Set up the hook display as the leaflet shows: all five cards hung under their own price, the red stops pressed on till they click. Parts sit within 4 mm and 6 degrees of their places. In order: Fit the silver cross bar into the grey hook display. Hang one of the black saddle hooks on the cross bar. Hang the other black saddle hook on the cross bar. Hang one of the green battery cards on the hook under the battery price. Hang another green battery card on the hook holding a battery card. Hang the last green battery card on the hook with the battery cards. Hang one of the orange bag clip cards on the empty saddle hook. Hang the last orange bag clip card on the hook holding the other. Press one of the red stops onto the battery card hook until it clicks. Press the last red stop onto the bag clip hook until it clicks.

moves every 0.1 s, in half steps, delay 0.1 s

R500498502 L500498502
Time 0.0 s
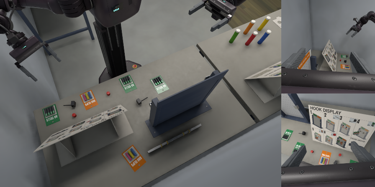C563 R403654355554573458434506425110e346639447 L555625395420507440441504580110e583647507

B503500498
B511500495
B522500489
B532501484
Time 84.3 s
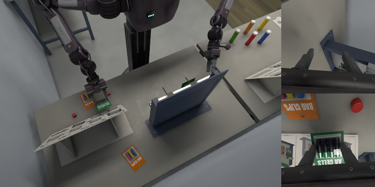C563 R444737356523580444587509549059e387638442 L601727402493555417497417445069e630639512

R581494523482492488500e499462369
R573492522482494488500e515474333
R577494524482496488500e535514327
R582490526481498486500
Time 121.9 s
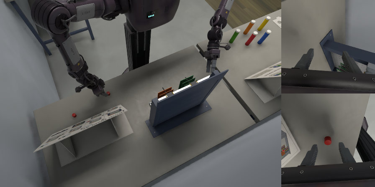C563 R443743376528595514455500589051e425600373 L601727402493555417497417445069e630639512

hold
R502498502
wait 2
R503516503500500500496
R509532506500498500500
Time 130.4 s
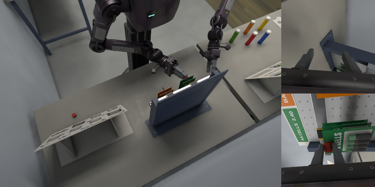C563 R557703378570492429503600492021e434703436 L601727401493555417497417445069e630639511

hold
hold
R497498503
R495498505
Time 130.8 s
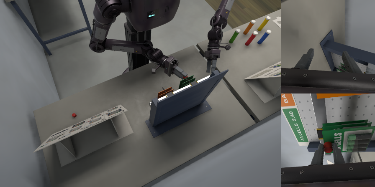C563 R557703378570492429503600492021e434703436 L601727402493555417497417445069e630639512

hold
hold
R494498507500500500517
hold
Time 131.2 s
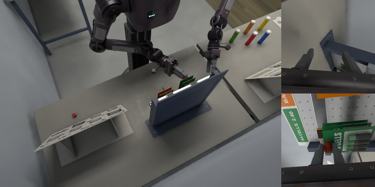C563 R557703378570492429503600492021e434703437 L601727402493555417497417445069e630639512

hold
hold
hold
R498498500
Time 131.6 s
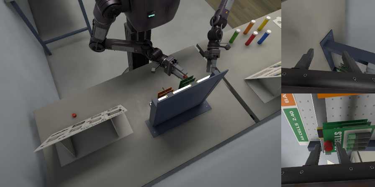C563 R557703379570492429503600492038e433703437 L601727402493555417497417445069e630639512

hold
hold
hold
hold
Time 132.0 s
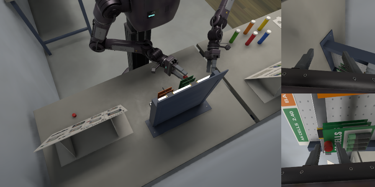C563 R557703378570492429503600492038e433703437 L601727402493555417497417445069e630639512

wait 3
R498500500
hold
R498498500
hold
hold
R485500523500500500512
R467502542
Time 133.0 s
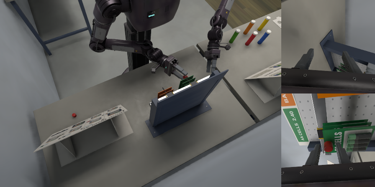C563 R557703379570492429503600492038e434703437 L601727402493555417497417445069e630639512

R437510528504494509500
R412522500508490522500
R401530483511490527500
R399536476512490529500
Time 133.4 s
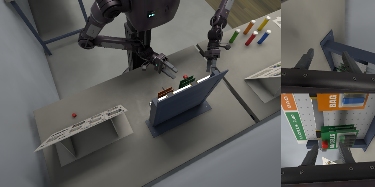C563 R539707382574506433490599498050e413691433 L601727402493555417497417445069e630639512

R401538475512490531500
R401540473511494533500
R402542471511496533500
R400542471511496533500
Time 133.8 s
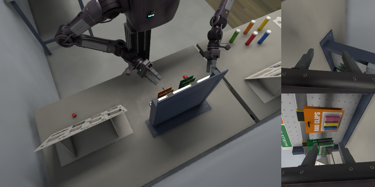C563 R520715377574528439468595504050e399675422 L601727402493555417497417445069e630639512

R400542469511498533500
R399542466511500533500
R399542466511500533500
R398540468509500533500
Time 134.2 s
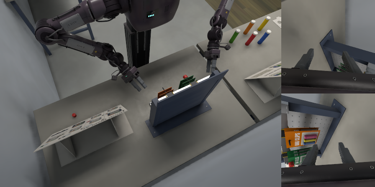C563 R498725370566551444446583512050e393647403 L601727402493555417497417445069e630639512

R396538468507500532500
R394536469509502533500
R392532469509502533500
R392528469508502530500
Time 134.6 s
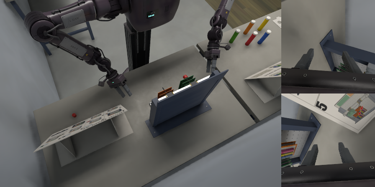C563 R472734362548571449425564518050e405618383 L601727402493555417497417445069e630639512

R392526471508502528500
R390524470510502531500
R389520472510502531500e536458485
R391516473510502529500e533466487
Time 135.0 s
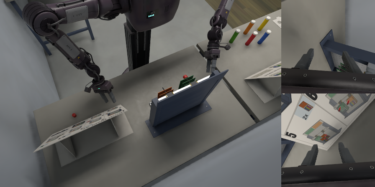C563 R448739355531583454413544523050e413607379 L601727402493555417497417445069e630639512

R391514475511504527500e529474488
R391512475511504527500e525482489
R390508477511502527500e523486488
R390506477511502527500e521492488
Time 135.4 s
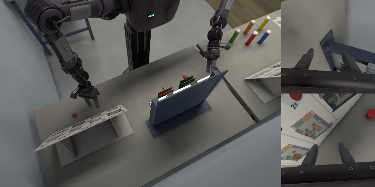C563 R427742350514591460407526527050e417603377 L601727402493555417497417445069e630639512

R392504477513502527500
R400502479513502525500
R422500483510502521500
R447500489505502515500
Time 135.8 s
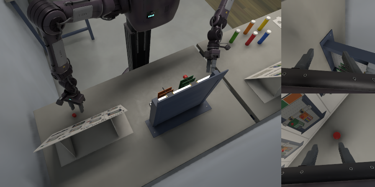C563 R404743344496595469405506530050e421603375 L601727402493555417497417445069e630639512

R474498497502502509500
R492498500
hold
hold
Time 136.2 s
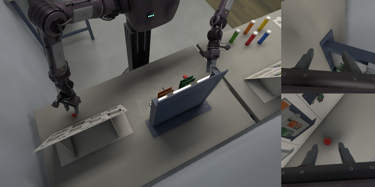C563 R399743343490595471405500531050e421603374 L601727402493555417497417445069e630639512

hold
hold
R502498502e507500495
R503498505
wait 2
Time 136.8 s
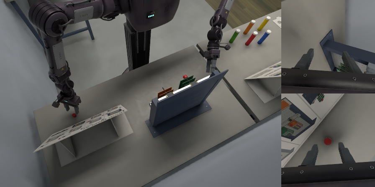C563 R399743343491595471405500531050e422603374 L601727402493555417497417445069e630639512

hold
R499514496500500500496
R498530491
R496534491
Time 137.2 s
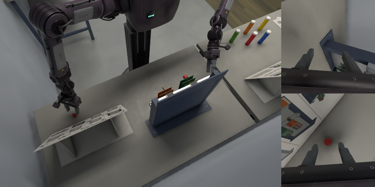C563 R399745343490595471405500531050e421604374 L601727402493555417497417445069e630639512

R496530491e474530505
R498526491e471528510
R499520496498500500496e475524511
R500510500e486512507
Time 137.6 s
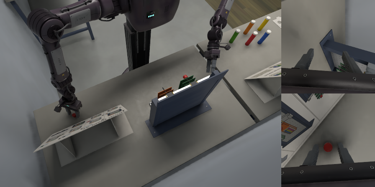C563 R399752340491595471405500531042e416611375 L601727402493555417497417445069e630639512

R500502500500500500496
hold
R502498502500500500496
hold
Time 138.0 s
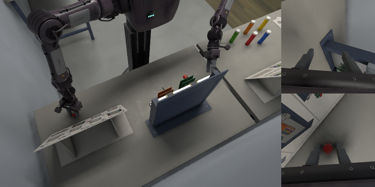C563 R399753340491595471405500531034e414613376 L601727402493555417497417445069e630639512

R500498502500500500496
hold
R500498502500500500496
hold
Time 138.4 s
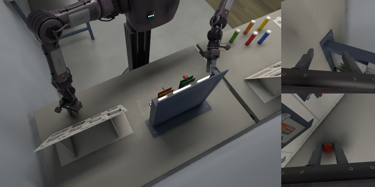C563 R398753340491595471405500531026e414613376 L601727402493555417497417445069e630639512

R500498502500500500496
hold
R502498502498500500496
hold
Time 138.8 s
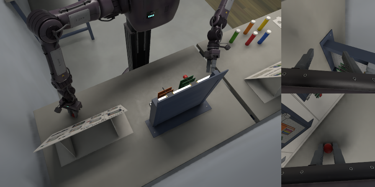C563 R398753340491595471405500531021e414613376 L601727402493555417497417445069e630639512

R500498502500500500496
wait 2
R502498502500500500505
hold
R502494502
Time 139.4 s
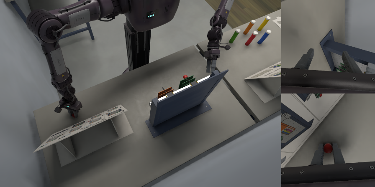C563 R398753340491595471405500531021e414613376 L601727402493555417497417445069e630639512

R503474503498500500500
R513454505496500499500
R548458512489500494500
R583476522482502490500e505478507
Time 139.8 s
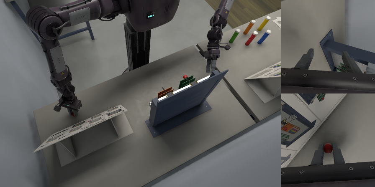C563 R400748340491595469405501531021e416608376 L601727402493555417497417445069e630639512

R599486527479502485500e494494507
R600490529479500483500e486506509
R598494531480502479500e478518510
R597494533480502477500e471530512
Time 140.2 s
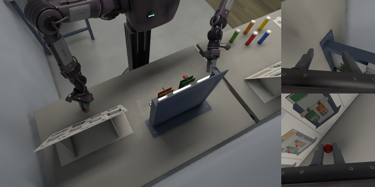C563 R420744345500590456406515531021e415605378 L601727402493555417497417445069e630639512

R598494537483502476500e467540513
R600492538483502474500
R599488535482502472500
R595484534482502470500
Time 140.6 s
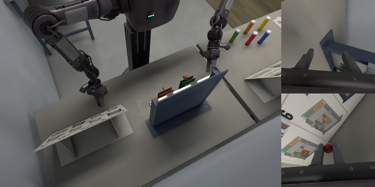C563 R442743353515582444411536529021e408614381 L601727402493555417497417445069e630639512

R591478534484504470500
R588476531484504468500
R582472526482504468500
R579470523482506470500
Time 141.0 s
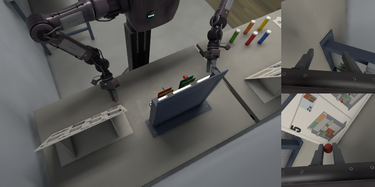C563 R465738360532567432425562525021e395637395 L601727402493555417497417445069e630639512

R575468522484508470500
R572464519484508470500
R568462516482508470500
R566462516482510470500
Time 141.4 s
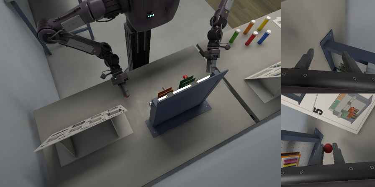C563 R482730365540549423443580520021e392658413 L601727402493555417497417445069e630639512

R565460514482512472500
R563460511482512472500
R559460510483512474500
R558460508483514474500
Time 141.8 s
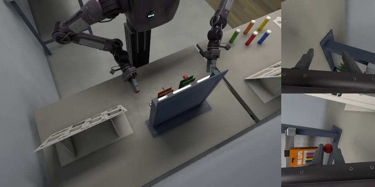C563 R494723367541531414461591514021e398673426 L601727402493555417497417445069e630639512

R558460506483516474500
R556460506483518474500
R554460505485520476500
R554460503485520476500
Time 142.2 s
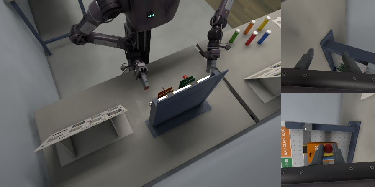C563 R507714368534511407481598505021e412690439 L601727402493555417497417445069e630639512

R551462501487520477500e596544559
R547464500488518479500e596532559
R535472501491514484500
R520482500494510489500
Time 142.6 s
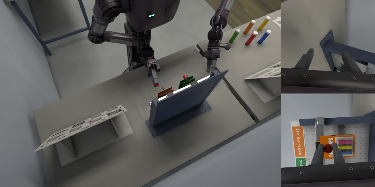C563 R519706368520497402498600496021e433700451 L601727402493555417497417445069e630639512

R508492500497506493500
hold
hold
hold
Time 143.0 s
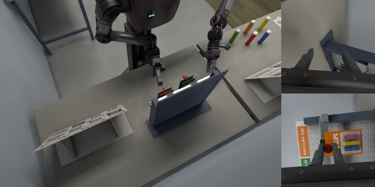C563 R523703368515493401503600493021e440702453 L601727402493555417497417445069e630639512

hold
hold
R496500499
R494500499
hold
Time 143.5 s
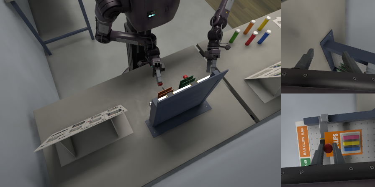C563 R523703368515493401503600493021e440702452 L601727402493555417497417445069e630639512

hold
hold
R502496488498498500490
R509494475498498498500
R510494473
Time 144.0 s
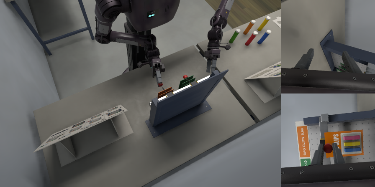C563 R523703366515492401503600493021e440702452 L601727402493555417497417445069e630639512

R508494479
R508496483
R508496481
R508496479
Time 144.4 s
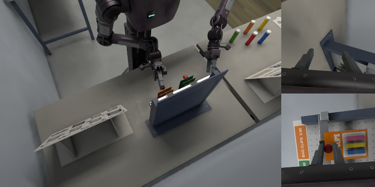C563 R525702362515492401504600493021e443704449 L601727402493555417497417445069e630639512

R512496472498498500500
R512496470
hold
hold
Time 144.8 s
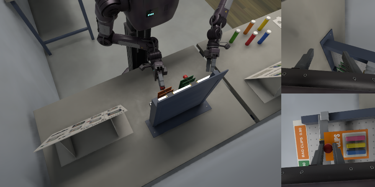C563 R525702361515492401503600493021e444704448 L600727403493555417497416445069e630639512

hold
R506496483
R502498490
R498498498
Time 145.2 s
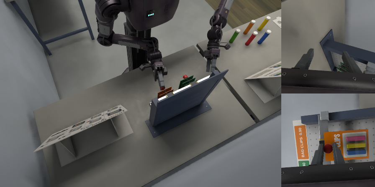C563 R526702361515492401503600492021e444704448 L601727402493555417497417445069e630639512

R495498503
hold
R497498503
hold
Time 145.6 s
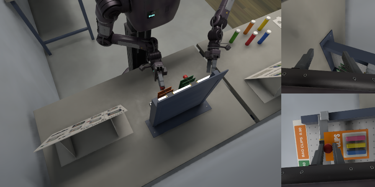C563 R525703361516492402504600492021e443704449 L601727402493555417497417445069e630639511

hold
R495498503500500500517
hold
hold
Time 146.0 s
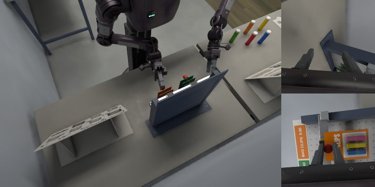C563 R525702361516492402503600493021e443704449 L601727402493555417497417445069e630639512

hold
R498500502
hold
hold
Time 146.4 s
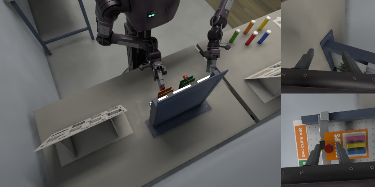C563 R525702362516492402503600492038e443704449 L601727402493555417497417445069e630639512

hold
hold
R488498520
R475498540500500500530
